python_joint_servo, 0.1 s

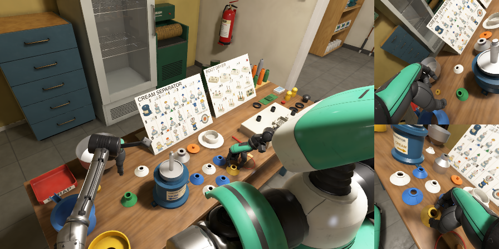R joints 92 54 -112 103 100 -27 -8, 476 -103 760, -20 17 -97, 65 76 0, 15, tips 15 25 124, 15 66 125, 7 44 66, -10 41 59, -22 41 54. L joints 79 102 -64 122 88 -56 15, 459 394 981, 0 0 -100, -99 14 0, 36, tips 15 -11 125, 15 -82 125, 6 -43 74, -10 -40 66, -22 -39 60. Torso joints 217. Camera -80 401 1586, 70 -31 -64, -36 -93 6
right.servo_j([1.607, 0.940, -1.962, 1.804, 1.753, -0.466, -0.142])
right.gripper.move(0.015)
right.move_thumb(0.015, 0.025, 0.124)
right.move_index(0.015, 0.066, 0.125)
right.move_middle(0.007, 0.044, 0.066)
right.move_ring(-0.010, 0.041, 0.059)
right.move_little(-0.022, 0.041, 0.054)
left.servo_j([1.380, 1.783, -1.121, 2.124, 1.528, -0.982, 0.264])
left.gripper.move(0.036)
left.move_thumb(0.015, -0.011, 0.125)
left.move_index(0.015, -0.082, 0.125)
left.move_middle(0.006, -0.043, 0.074)
left.move_ring(-0.010, -0.040, 0.066)
left.move_little(-0.022, -0.039, 0.060)
torso.move(0.217)

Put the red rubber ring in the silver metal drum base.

right.servo_j([1.620, 0.949, -1.957, 1.818, 1.749, -0.479, -0.130])
right.gripper.move(0.001)
right.move_thumb(0.015, 0.028, 0.124)
right.move_index(0.015, 0.062, 0.124)
right.move_middle(0.007, 0.044, 0.067)
right.move_ring(-0.011, 0.041, 0.060)
right.move_little(-0.021, 0.040, 0.054)
left.gripper.move(0.037)
left.move_thumb(0.015, -0.011, 0.124)
left.move_little(-0.021, -0.039, 0.060)
